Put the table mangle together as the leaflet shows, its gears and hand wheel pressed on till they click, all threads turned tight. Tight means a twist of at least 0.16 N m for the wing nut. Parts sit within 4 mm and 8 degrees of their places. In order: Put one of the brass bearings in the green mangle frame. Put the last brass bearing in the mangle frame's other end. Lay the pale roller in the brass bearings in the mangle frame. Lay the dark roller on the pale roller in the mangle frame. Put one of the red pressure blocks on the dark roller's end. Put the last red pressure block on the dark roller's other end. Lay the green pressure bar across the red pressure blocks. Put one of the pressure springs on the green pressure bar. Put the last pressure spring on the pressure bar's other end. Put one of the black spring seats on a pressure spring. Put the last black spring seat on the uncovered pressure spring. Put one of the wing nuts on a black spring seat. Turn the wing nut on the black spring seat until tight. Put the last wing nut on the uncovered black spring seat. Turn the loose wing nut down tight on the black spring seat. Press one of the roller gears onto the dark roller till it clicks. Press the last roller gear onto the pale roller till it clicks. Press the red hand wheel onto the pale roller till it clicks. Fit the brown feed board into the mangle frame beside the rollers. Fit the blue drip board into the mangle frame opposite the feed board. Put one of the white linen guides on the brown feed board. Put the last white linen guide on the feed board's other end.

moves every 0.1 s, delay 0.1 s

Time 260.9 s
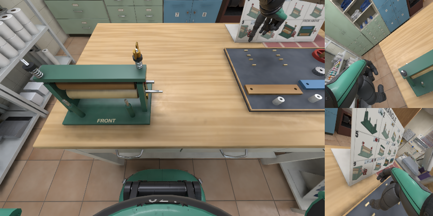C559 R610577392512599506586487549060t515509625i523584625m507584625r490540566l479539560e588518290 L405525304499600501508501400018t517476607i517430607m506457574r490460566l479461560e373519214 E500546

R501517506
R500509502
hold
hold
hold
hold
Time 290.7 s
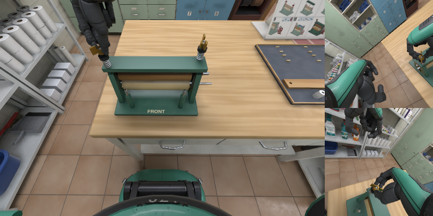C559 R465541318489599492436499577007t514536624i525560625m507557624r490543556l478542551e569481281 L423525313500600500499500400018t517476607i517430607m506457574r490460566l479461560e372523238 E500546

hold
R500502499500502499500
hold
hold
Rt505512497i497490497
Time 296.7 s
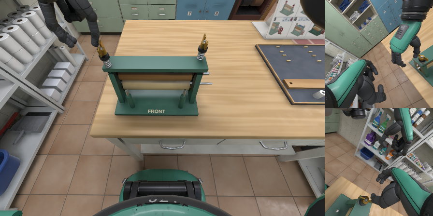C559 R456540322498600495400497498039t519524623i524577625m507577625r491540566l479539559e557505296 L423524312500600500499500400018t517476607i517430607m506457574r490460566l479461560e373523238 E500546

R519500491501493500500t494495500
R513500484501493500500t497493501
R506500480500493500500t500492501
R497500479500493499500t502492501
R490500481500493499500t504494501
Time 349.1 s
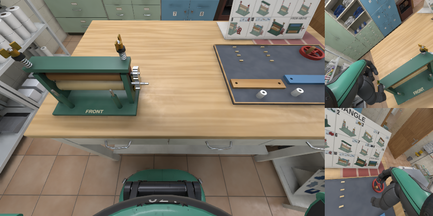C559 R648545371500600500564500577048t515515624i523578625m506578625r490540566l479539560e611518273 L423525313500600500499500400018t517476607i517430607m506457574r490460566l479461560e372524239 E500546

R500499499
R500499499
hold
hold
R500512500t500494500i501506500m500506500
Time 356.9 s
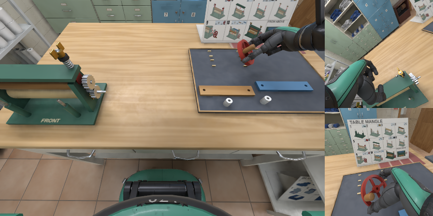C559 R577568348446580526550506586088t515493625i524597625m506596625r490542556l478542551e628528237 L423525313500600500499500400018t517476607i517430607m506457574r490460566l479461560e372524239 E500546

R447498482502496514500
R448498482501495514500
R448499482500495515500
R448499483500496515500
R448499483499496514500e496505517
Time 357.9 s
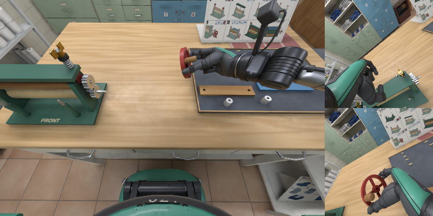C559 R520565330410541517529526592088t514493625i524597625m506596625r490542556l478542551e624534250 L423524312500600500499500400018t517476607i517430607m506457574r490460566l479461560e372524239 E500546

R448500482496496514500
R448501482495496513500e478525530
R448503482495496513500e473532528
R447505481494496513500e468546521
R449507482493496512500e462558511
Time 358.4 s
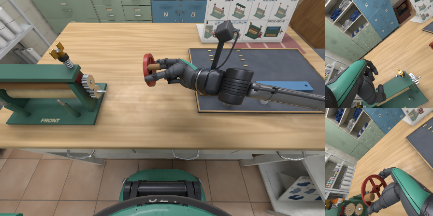C559 R491564320402519508514538591088t514493625i524597625m506596625r490542556l478542551e614547265 L423524312500600500499500400018t517476607i517430607m506457574r490460566l479461560e372524239 E500546

R456514484494497511500e461560498
R464523487495498509500e464557486
R474523491496498506500e472544482
R483517494498499504500e481527487
R492509496499500502500t500529503i499483501r500501500e491512493
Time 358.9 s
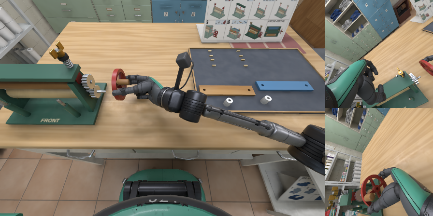C559 R469572313400501501501549587088t514493625i524597625m506596625r490542556l478542551e595575264 L423524312500600500499500400018t517476607i517430607m506457574r490460566l479461560e372524239 E500546

R497504498
hold
hold
R492503500
R485506499501500499500t503530503
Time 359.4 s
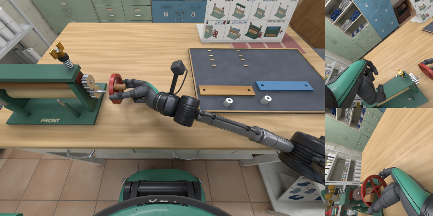C559 R467575312400500501501550587088t513493624i524596625m506595625r490543556l478542551e593578262 L423524312500600500499500400018t517476607i517430607m506457574r490460566l479461560e372524239 E500546

R483506499
R486504499501500499500
R492502499
hold
hold
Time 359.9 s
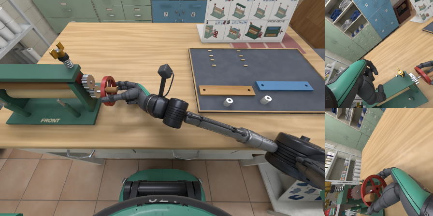C559 R460577312400501501501549587088t514493624i524596625m506595625r490543556l478542551e586582263 L423524312500600500499500400018t517476607i517430607m506457574r490460566l479461560e372524239 E500546

R498500500499500499500
R494500499
R493499499
R493499500500501500500
hold
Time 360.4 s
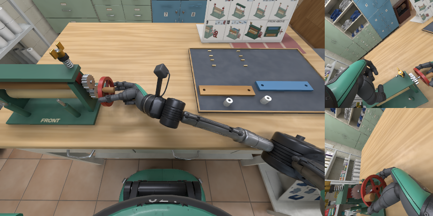C559 R458578312400502501502549587088t514493624i524596625m506595625r490543556l478542551e584583264 L423524312500600500499500400018t517476607i517430607m506457574r490460566l479461560e372524239 E500546

hold
hold
Rt503529503i498483501
R499499501t503535503i497480501m501483498
R495499501t503541502i497477501m501480498e497498505
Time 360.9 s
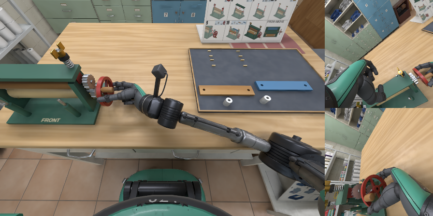C559 R457578312400502502502549587088t515493624i524596625m506595625r490543556l478542551e583583264 L423524313500600500499500400018t517476607i517430607m506457574r490460566l479461560e373524239 E500546

R491499501t502542502i498477501e493499506
R489498502t500542501e490501505
R488499502i498476501
R486500501499499500500
R499502504500500500500 B500500500
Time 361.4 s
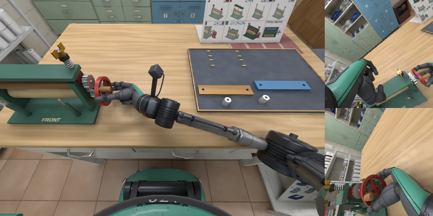C559 R456578313400502502503549587087t515493625i524596626m506595625r490543556l478542551e581583267 L423524313500600501499501400018t517476607i517430607m506457574r490460566l479461560e372524240 E500546

hold
hold
hold
hold
R496501504
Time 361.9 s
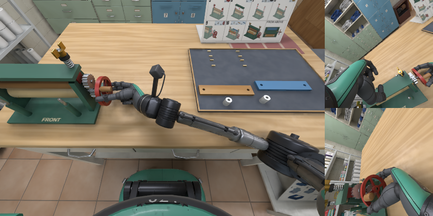C559 R456578313400502502502549587087t516492624i524595626m506594625r490543556l478542551e582583266 L423524313500600501499501400018t517476607i517430607m506457574r490460566l479461560e373524240 E500546

R493501504t499542501
R491501503
R500502504
R500502504
hold
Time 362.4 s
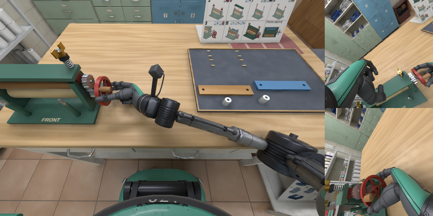C559 R456578313400502502502549587087t514492624i524595626m506594626r490543556l478542551e581583266 L423524313500600501499501400018t517476607i517430607m506457574r490460566l479461560e373524240 E500546

hold
hold
R502502503
R505502502
R505502502
hold
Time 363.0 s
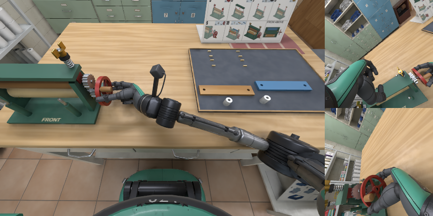C559 R457578312400502502502549587087t514492624i524595626m506594626r490543556l478542551e583583265 L423525313500600501499501400018t517476607i517430607m506457574r490460566l479461560e373524240 E500546

hold
hold
hold
Re505490509
Rt501543501i498479500e508482517
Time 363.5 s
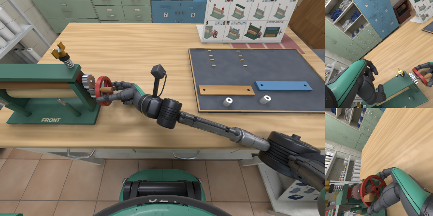C559 R457578312400502502502549587087t514492624i524595626m506594626r490543556l478542551e583583265 L423524313500600501499501400018t517476607i517430607m506457574r490460566l479461560e373524239 E500546

R501501501
hold
hold
R501501501
hold
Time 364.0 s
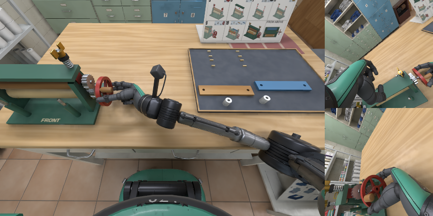C559 R457578312400502502503549587087t514492624i524595626m506594626r490543556l478542551e583583266 L423524313500600501499501400018t517476607i517430607m506457574r490460566l479461560e373524239 E500546

R502501501t503543501
R507501501
R513501501
R515500501
R513499500
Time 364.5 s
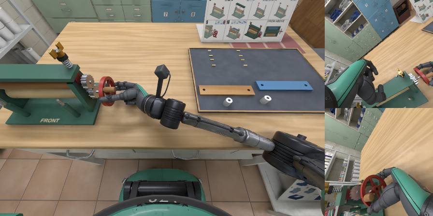C559 R460578312400502502503549587087t515492624i524595626m506594626r490543556l478542551e585582264 L423524312500600500499500400018t517476607i517430607m506457574r490460566l479461560e372524239 E500546

R508499499
hold
hold
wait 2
R500500500
R500501500 L500498499
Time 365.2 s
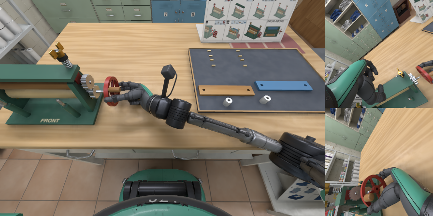C559 R463578312400502502503549587087t515492624i524595626m506594626r490543556l478542551e588581263 L423524312500600500499500400018t517476607i517430607m506457574r490460566l479461560e372524239 E500546

Re501493498 L500494499e500497501
Re501488495 L500489499e501493501
Re500485492 L500485499e501488500
R500502499e499485490 L500484498501500500500e501486500
R500502500i497477500e498482489 L501482499e502485500
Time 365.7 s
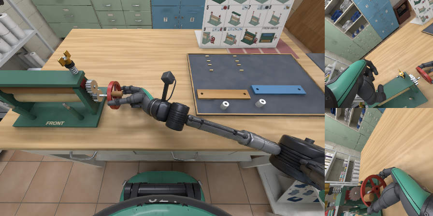C558 R463584314400502502503549587087t515492624i524595626m506594626r490543556l478542551e588583264 L423525315500600501499501400018t517476607i517430607m506457574r490460566l479461560e373527242 E500546

Re498480489 L500481500e502483501
R501501500e497481489 L500480501e502483502
R501500500e497482489 L500481500e503484502
R500500500e496483490 L500482500e503485503
Re496484492 L500484501e503487503
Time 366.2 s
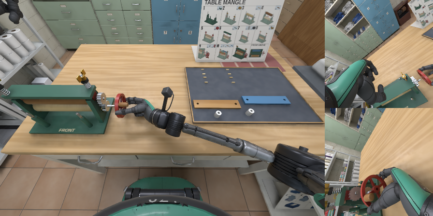C555 R463597320400502502502549587087t515492624i524595626m506594626r490543556l478542551e587586264 L423527320500600501499501400018t517476607i517430607m506457574r490460566l479461560e374532248 E500546

R500500500e497487493 L500487501e503490503
Re498491495 L500491501499500500500e502493503
R500499500t501542501 L500495501
hold
hold
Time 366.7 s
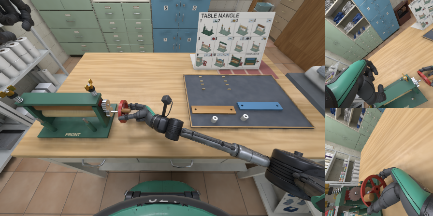C553 R463604323400502502502549587087t515492624i524595626m506594626r490543556l478542551e585587264 L423529323500600500499500400018t517476607i517430607m506457574r490460566l479461560e375534253 E500546

hold
hold
hold
R495498499500499501500
R490497498501499501500
R489498498e489504496
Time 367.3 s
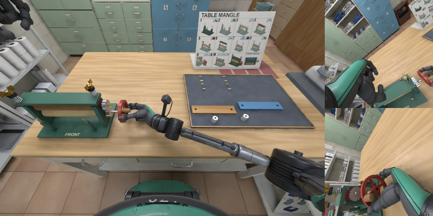C553 R462603323400502501502549587087t514492624i524595626m506594626r490543556l478542551e585587264 L423529323500600500499500400018t517476607i517430607m506457574r490460566l479461560e375534253 E500546

R491499499e490504495 Le501502502
R493499499e492503498
R494499499e494503500
Re496502501
hold
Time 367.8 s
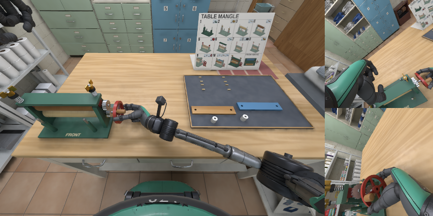C553 R457603322400501501501548587087t514492624i524595626m506594625r490543556l478542551e580590263 L423530323500600500499500400018t517476607i517430607m506457574r490460566l479461560e375535253 E500546

R500499500
hold
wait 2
R496499500
R491499500
R490499500
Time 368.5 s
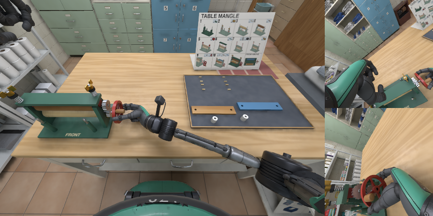C553 R456603322400501501501548587087t514492624i524595626m506594625r490543556l478542551e579590263 L423529323500600500499500400018t517476607i517430607m506457574r490460566l479461560e376535254 E500546

R490499500
R488499499
R487499499 L499500500
R487499498t503545502i499480501m500481498
hold
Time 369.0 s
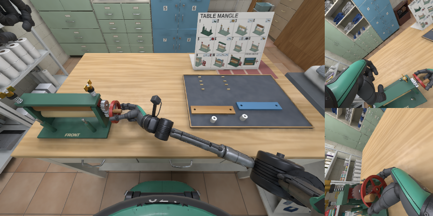C553 R453603323400501501502548587088t513491624i524594626m506593625r490543556l478542551e575591264 L423529323500600500499500400018t517476607i517430607m506457574r490460566l479461560e375535254 E500546

hold
hold
R492498498
R496498498
R499499498
R503499498
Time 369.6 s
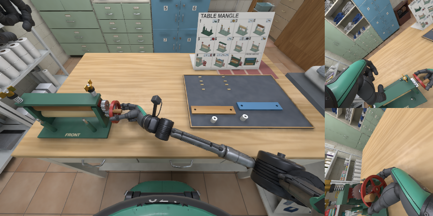C553 R454603323400501501501548587088t513492624i524595626m506594625r490543556l478542551e577590264 L423529323500600500499500400018t517476607i517430607m506457574r490460566l479461560e375535254 E500546

R506499499
R508499499
R508499500t503542501i498477500m500478497
hold
hold
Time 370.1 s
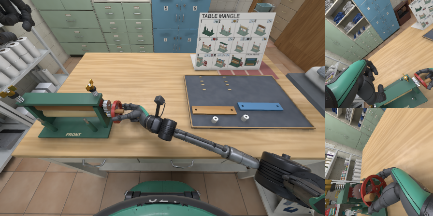C553 R457603322400501500501549587087t513494625i524596626m506595626r490543556l478542551e580590263 L423529323500600500499500400018t517476607i517430607m506457574r490460566l479461560e376535254 E500546

hold
R500500500
R497500500
R497499500
hold
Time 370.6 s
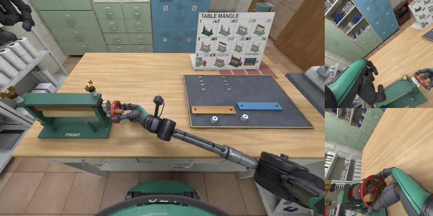C553 R455603322400501501501548587087t513493624i524595626m505594625r490543556l478542551e578590263 L423529323500600500499500400018t517476607i517430607m506457574r490460566l479461560e375535254 E500546

hold
R498499500t502533503i499484501m501485499
Rt500511502i500495501m500495500
Rt500499500i500501500m500501500
Ri500501500m500501500
Rt501499500i500502500m500502500
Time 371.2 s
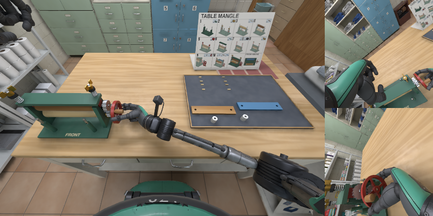C553 R455603322400501501501548587091t512490623i524596625m505596625r490543556l478542551e578590263 L423529323500600500499500400018t517476607i517430607m506457574r490460566l479461560e375535254 E500546

Rt501499500i500502500m500502500
Ri500506500m500507500r500499501l500499501
Rt502499500m501509500r500500503
Rt502499500i499505499m501507500r500499504l500499504
Rr500497505l501497505
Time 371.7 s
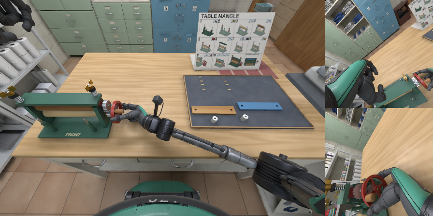C553 R455603322400501501501548587096t514488623i524603625m506604625r490543558l478541552e578591263 L423529323500600500499500400018t517476607i517430607m506457574r490460566l479461560e376535254 E500546

R502500500r500498506l501499506
R512500500
R523500499r500501503l500501503
R532500499r500500502l500500502
R535499500t500501500e532485497
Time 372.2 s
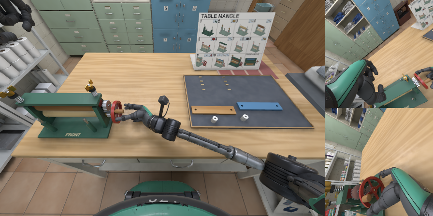C553 R461603322400501501501549587096t515488623i523605625m506606625r490541565l479540559e582589262 L423529323500600500499500400018t517476607i517430607m506457574r490460566l479461560e376535254 E500546

R530499500e527485498
R521500500e519489497
R510500500e509495498
Re503498500
hold
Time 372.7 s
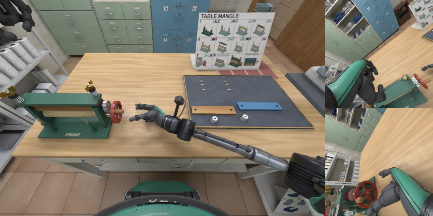C553 R473603322400501501501549587096t515488623i523605625m506606625r490540566l478539559e594584260 L423529323500600500499500400018t517476607i517430607m506457574r490460566l479461560e376535254 E500546

hold
Lt503494501i501502501m499502499r500502499l501502499
Lt503495502
Lt503496502i501502501m499502499r500502499
Lt503495502i501502501m500502499r500502499l501501500
Lt503495501i501502501m500502499r500502499
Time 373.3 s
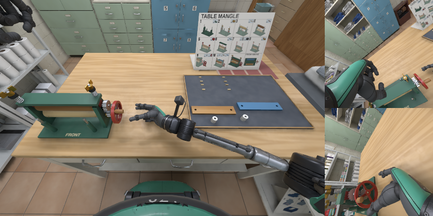C553 R473603322400501501501549587096t515488623i523605625m506606625r490540566l478539559e594584260 L423529323500600500499500400012t520472608i518432608m505458573r491462565l480463559e376535254 E500546

Lt503495501i501502501m500502499r500502499
Lt503496502i501502501m500502499r500502499l501501501
Li501502501m500502499r500502500
Lt502498503i501502501m500502499
Lt502498503i501501501m500502500r500501501l501501501
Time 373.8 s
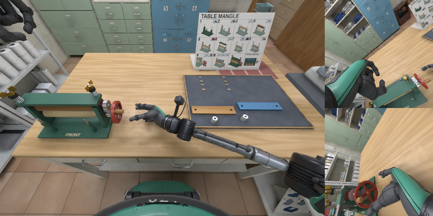C553 R473603322400501501501549587096t515488623i523605625m506606625r490540566l478539559e594584260 L423529323500600500499500400002t524465612i520435610m505462571r491465565l480464559e376535254 E500546

Lt502498502i501500501r500501501
Lt502498502m500501501
R502498500500499499500 L502501500t501498502i500499501m500501501r500501501l501500501
R509488500502499496500 L511507502t501498502
R518477501505498492500 L522515503t501498502i500499501r500501501l501500501
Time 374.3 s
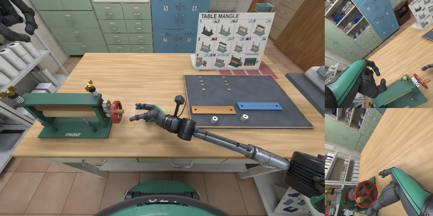C553 R473603322400502500501548588096t515488623i523605625m506606625r490540566l478539559e594583261 L424530324500600500499500400000t527462615i521435612m505464572r491466566l481465560e376535254 E500546

R527470503508497488500 L533523505t501498502
R532468503509496486500 L541528506t500497502i500499501l501501501
R535471503509496484500 L544530507
R535475503509496483500 L544531506501500500500t500496501
R535477503509496483500 L544531506t501496501i500499501
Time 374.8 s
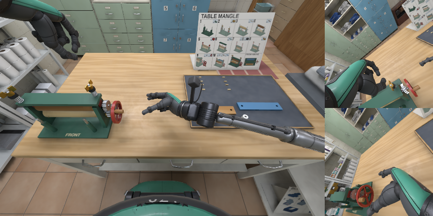C553 R489589323404526497507534594096t515489623i523605625m506606625r490540566l478539559e608564266 L443543326500600500499500400000t528459618i521434613m505464572r491467567l481466562e381541264 E500546

R535477503509495483500 L545531506t501496500
R535478503508495482500 L545531506t500498501
R535479503507496482500 L544531506i500499501
R535480503507496482500 L543531507
R534480503507495482500 L543532507501500499500t499501501
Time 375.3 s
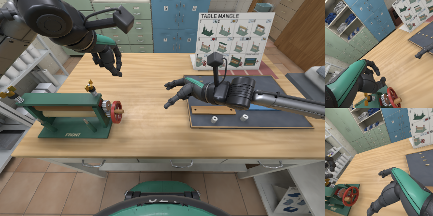C553 R508578325417555497508518598096t515489623i523605625m506606625r490540566l478539559e619543262 L467560329500600500499500400000t528455620i521433614m505464572r491467567l481467562e393550278 E500546

R534480503506495481500 L543534506i500499501
R533480502505496481500 L542535505e527514514
R533480502505496482500 L541535506t499500501
R534480503504496482500 L540536506t498500501i500499501
R534481503504496481500 L539537506t497501501
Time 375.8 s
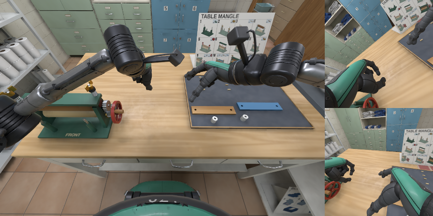C553 R525570326437578498505507600096t515489623i523605625m506606625r490540566l478539559e624533254 L487577332501600501499501400000t527456621i521432615m505464572r491467567l481467562e409559287 E500546

R533481503504496481500 L538537506t497502502
R533481503503496481500 L536534506501500499500t497503502i500499501
R533482503502496481500 L532531505t497503502
R533482503502496481500 L524524504t498503502
R532482503502496481500e500491500 L516517503i500499501
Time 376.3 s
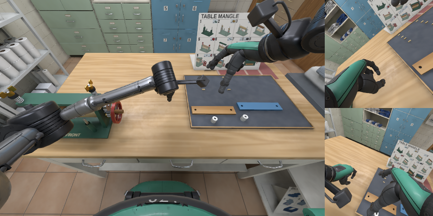C553 R546560328470595499498500600096t515489623i523605625m506606625r490540566l478539559e625529249 L508596335501600501499501400000t522459624i521430617m505464572r491467567l481467562e424567290 E500546

R530483503501497482500 L508508502e506501501
R527485503501497484500 L502503500t500501500e501498501
R520488502500497487500 Li500499501
R514492501500498491500
R507496501500499495500 Li500499501
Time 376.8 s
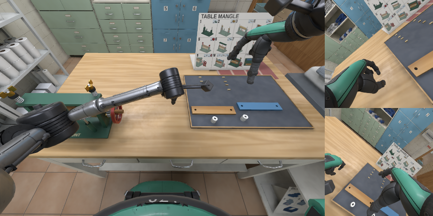C553 R561553329498600500492500600096t515489623i523605625m506606625r490540566l478539559e626526249 L511600335501600502499502400000t521462625i520428618m505464572r491467567l481467562e428568290 E500546

Li500499501
Li500499501
Li500499501
Li500498501
hold
Li500498501
R499499500 L499499500
Li500499501
